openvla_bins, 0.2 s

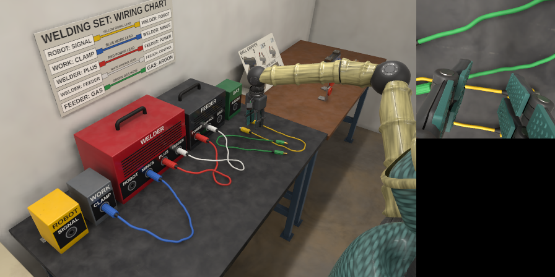R 213 -75 1468, 3 79 62, -69 -43 58, 41. Base. Camera 932, 0 -80 -60

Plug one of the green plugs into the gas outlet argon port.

146 130 130 127 166 158 94 128 128 128
